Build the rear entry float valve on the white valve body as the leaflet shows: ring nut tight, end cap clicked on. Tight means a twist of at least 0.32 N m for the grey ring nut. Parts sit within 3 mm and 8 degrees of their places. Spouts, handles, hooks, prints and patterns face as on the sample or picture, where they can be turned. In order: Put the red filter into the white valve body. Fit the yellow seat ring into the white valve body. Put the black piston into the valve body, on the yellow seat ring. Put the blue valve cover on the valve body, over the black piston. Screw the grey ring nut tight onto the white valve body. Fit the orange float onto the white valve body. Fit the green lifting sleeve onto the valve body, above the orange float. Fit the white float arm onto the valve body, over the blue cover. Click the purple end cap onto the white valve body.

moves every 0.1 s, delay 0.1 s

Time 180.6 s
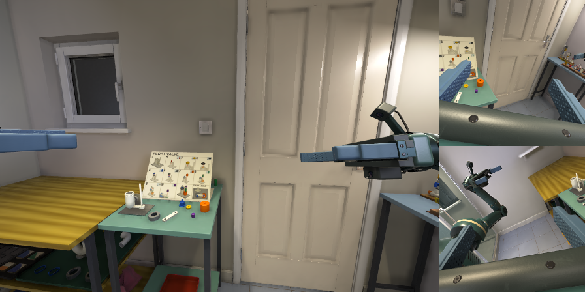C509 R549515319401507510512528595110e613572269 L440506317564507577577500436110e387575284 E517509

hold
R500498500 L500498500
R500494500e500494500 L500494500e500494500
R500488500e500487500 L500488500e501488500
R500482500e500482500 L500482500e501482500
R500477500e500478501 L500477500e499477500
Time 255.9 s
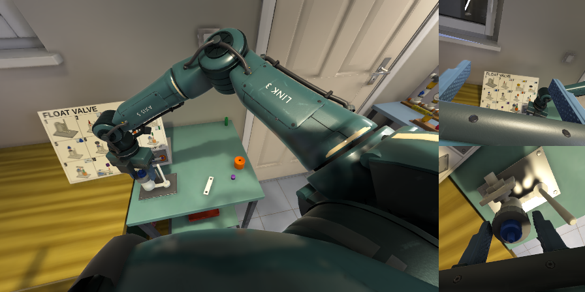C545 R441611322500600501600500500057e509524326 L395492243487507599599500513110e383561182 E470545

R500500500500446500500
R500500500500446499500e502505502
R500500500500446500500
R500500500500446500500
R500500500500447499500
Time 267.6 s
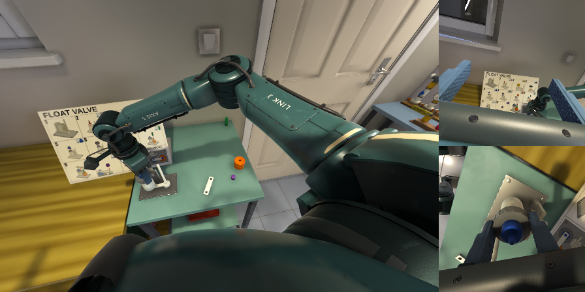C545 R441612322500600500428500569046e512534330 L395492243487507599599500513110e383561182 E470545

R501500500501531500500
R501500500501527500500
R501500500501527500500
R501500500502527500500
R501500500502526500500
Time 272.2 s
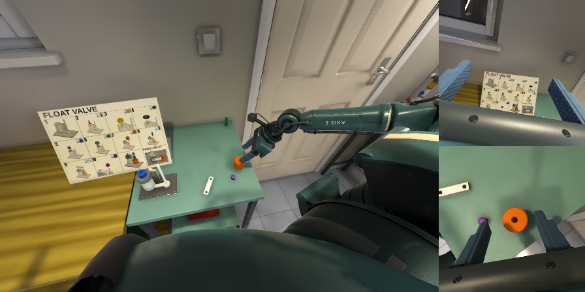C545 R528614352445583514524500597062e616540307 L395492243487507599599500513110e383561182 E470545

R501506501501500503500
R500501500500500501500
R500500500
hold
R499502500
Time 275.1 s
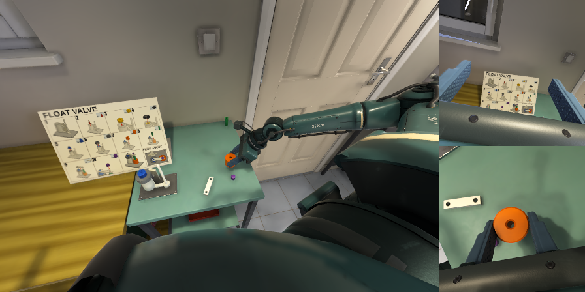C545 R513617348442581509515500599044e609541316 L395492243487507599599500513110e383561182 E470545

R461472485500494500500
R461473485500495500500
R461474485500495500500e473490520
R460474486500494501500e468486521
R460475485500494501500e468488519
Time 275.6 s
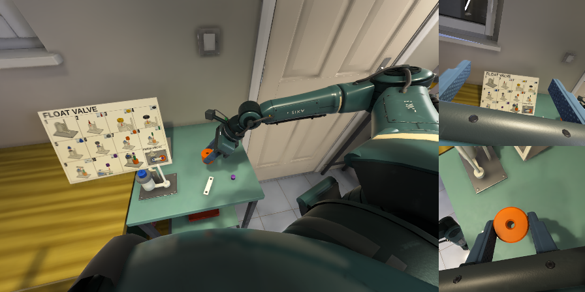C545 R491602339441581503504499600044e597537327 L395492243487507599599500513110e383561182 E470545

R459476485500495500500e466489518
R458477485500495500500e462489517
R458479485500494500500e460488515
R460483484500494500500e460490512
R462487486500494501500e463494509
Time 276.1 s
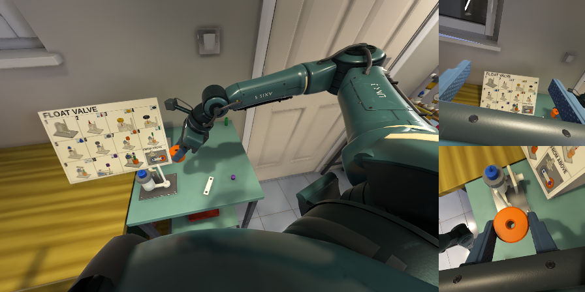C545 R468590331441581496493500600044e576531337 L395492243487507599599500513110e383561182 E470545

R468495488500494501500e467496506
R475503491500495500500e472500504
R485508494500497500500
R494510497500498501500
R499507499
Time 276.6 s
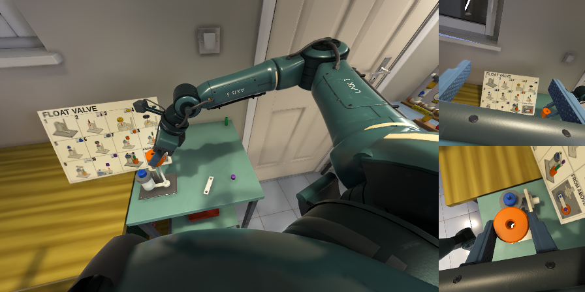C545 R454589325442581491485500599044e560529340 L395492243487508599599500513110e383560182 E470545

hold
hold
hold
R500504501500500499500
R500508501
R500512501
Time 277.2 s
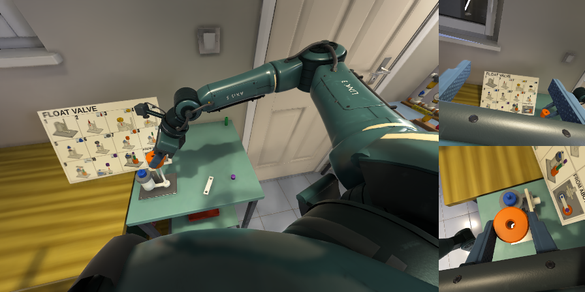C545 R454591325442581491484500599044e559530340 L395492243487507599599500513110e382560182 E470545

R500515501
R500520500
R501524500
R501526500
R500526500
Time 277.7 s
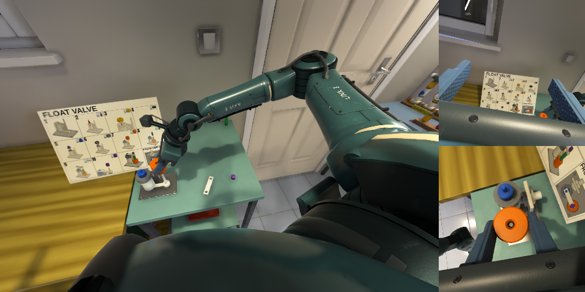C545 R454601326442581491484500599044e558535341 L395492243487507599599500513110e383560182 E470545

R500524500
R501522500
R500519500e496507500
R500517500e496505500
R501514500
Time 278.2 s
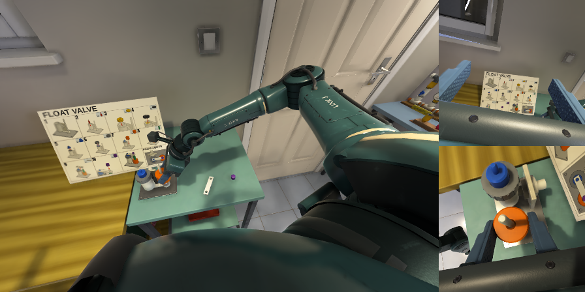C545 R454615326442581491484500599044e555543341 L395492243487507599599500513110e383561182 E470545

R501512500
R500509500
R500507500
hold
R501500500500500500510
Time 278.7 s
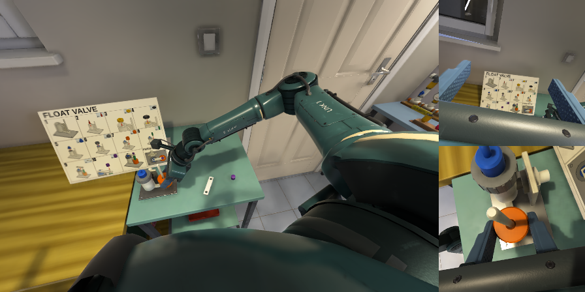C545 R454620326442581491484500599044e554545341 L395492243487507599599500513110e383561182 E470545

hold
R500500500
hold
hold
hold
R510497503500503500500
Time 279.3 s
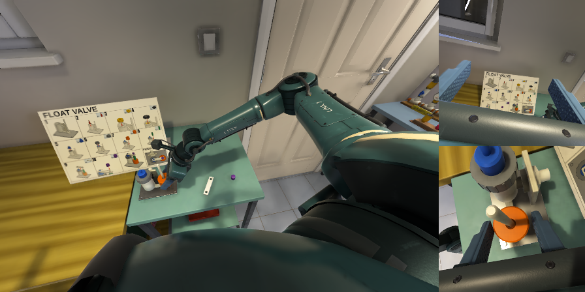C545 R454620326442581491484500599054e554545341 L395492243487507599599500513110e383561182 E470545

R521494507500507500500
R530492513500511501500
R534491519501514502500
R535490525501515502500e542496491
R535490531501515501482e536492490
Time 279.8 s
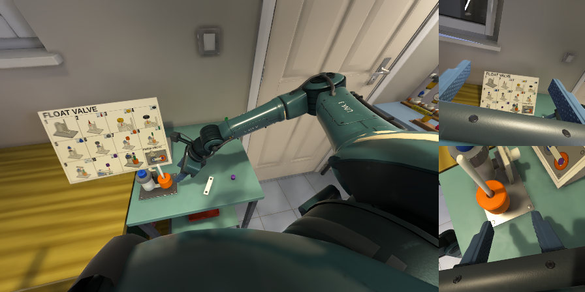C545 R468617333440580503503499600054e569545339 L395492243487507599599500513110e383561182 E470545

R533491536501514501500
R531492538500514501500
R530492541501514501500
R529493542501514501500
R527493543501514502500
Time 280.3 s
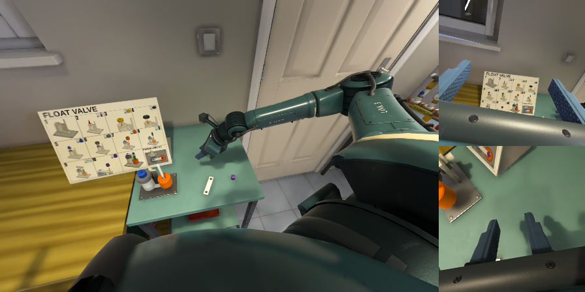C545 R486612354441578520530498595036e587542332 L395492243487507599599500513110e383561182 E470545

R526493545501514502500e513494493
R526495545501513501500
R525495545501513501500
R524496546501514501500
R523496546501514501500
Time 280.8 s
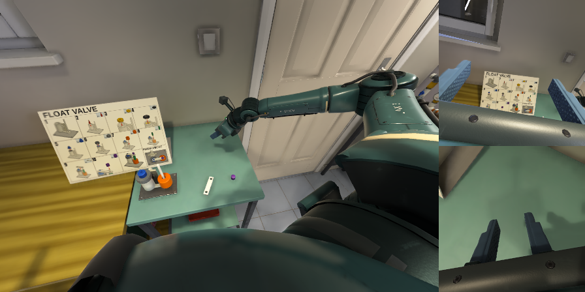C545 R501608379446576536554498584036e594540329 L395492243487507599599500513110e383561182 E470545

R521497546501514501500
R520499546501515501500
R518501545501515502500e489499507
R517503544501516502500
R513504541502516501500
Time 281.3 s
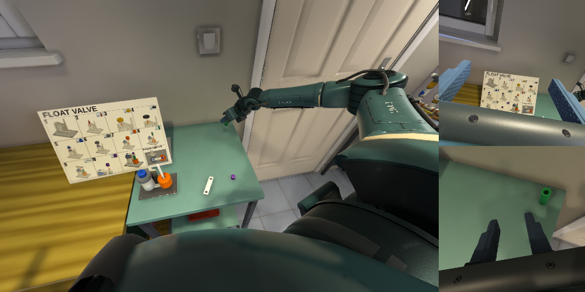C545 R513607407458574553577499563036e589540331 L395492243487507599599500513110e382560182 E470545

R510507536501516501500
R505509528501514501500
R501510520501511501500
R499509513501508501500
R498508509501506500500
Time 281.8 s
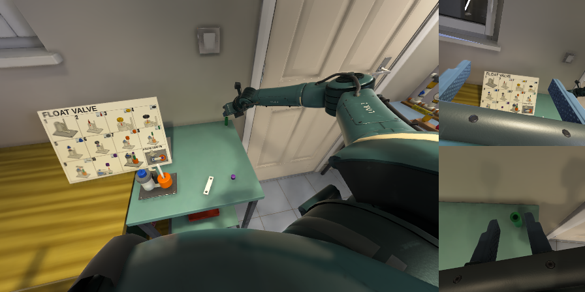C545 R515612420469572562590500545036e581544335 L395492243487507599599500513110e383560182 E470545

hold
R499501501500501500500
hold
hold
R499510504
R497519508501500500500
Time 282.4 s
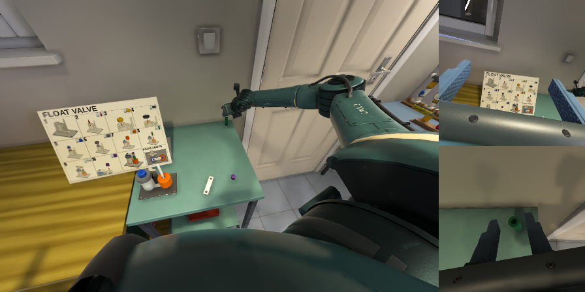C545 R515613422472572563591500541036e578545336 L395492243487507599599500513110e382560182 E470545

R497522507
R498519504
R499514501
R500509500
R500504500
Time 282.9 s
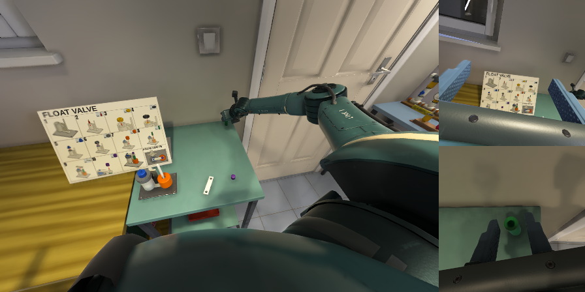C545 R514623425472572564591500541036e572551337 L395492243487507599599500513110e383560182 E470545

hold
hold
R500500500500500501474
hold
R500501500500500500500
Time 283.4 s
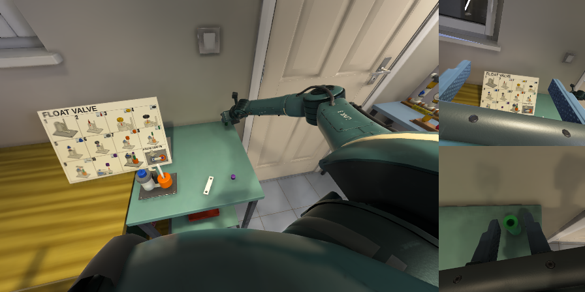C545 R514624425471571564591501541030e572552337 L395492243487507599599500513110e383560182 E470545

hold
R500500500
hold
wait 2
R496495491
R490488481
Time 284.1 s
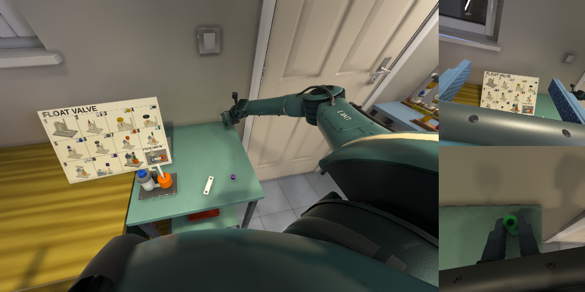C545 R514624424471571564591500541017e572552337 L395492243487507599599500513110e383560182 E470545

R483483471e514489497
R479481464e513488497
R476480460
R474480458
R474480458
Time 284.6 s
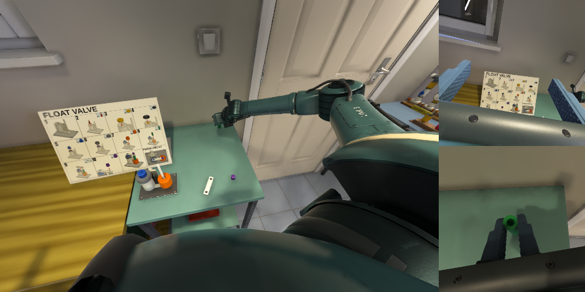C545 R503615406471571564591500541017e579548336 L395492243487507599599500513110e383561182 E470545

R474481458
R474482458e494493503
R474482457
R473482457
R474483458
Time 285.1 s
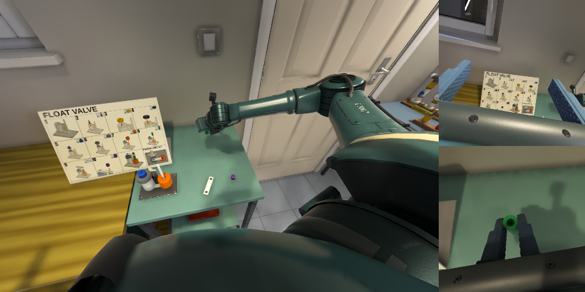C545 R489604382471571564591500541017e577545336 L395492243487507599599500513110e383561182 E470545

R474483458e476494507
R473483457
R473483457
R473483458
R474485457
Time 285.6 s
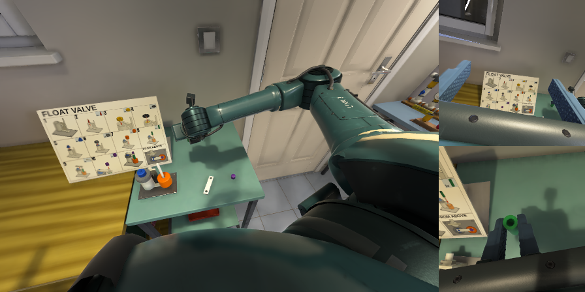C545 R474593358471571564591501541017e564542340 L395491243487508599599500513110e382559182 E470545

R473486457
R474487458e457495499
R476489461e457494496
R478493466
R482497472
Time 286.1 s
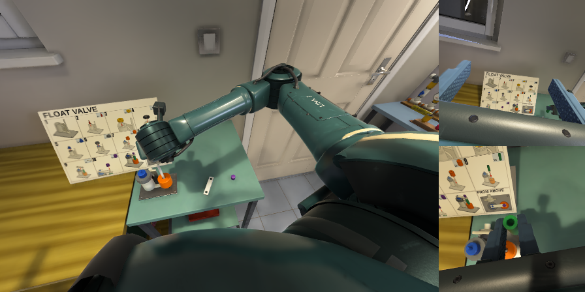C545 R460587335471571564591500541017e541541340 L395492243487507599599500513110e383561182 E470545

R488501480
R493505488
R496504494
hold
hold
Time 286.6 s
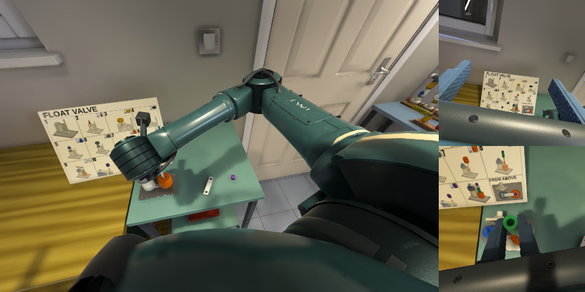C545 R455588326471571564591501541017e530542338 L395492243487507599599500513110e383561182 E470545

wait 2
R500503501
R500507501
R500511501
R500514500
R500517500
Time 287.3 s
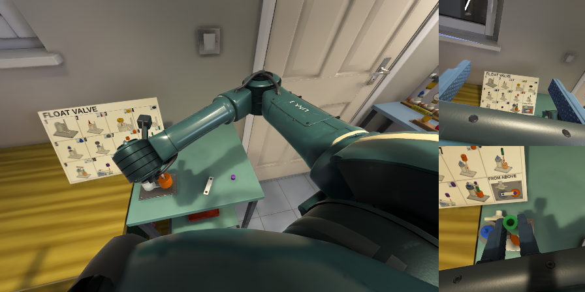C545 R455591327471572564591501541017e530544338 L395492243487507599599500513110e383561182 E470545

R500519500
R500520500
R500519500
R500516500
R500514500
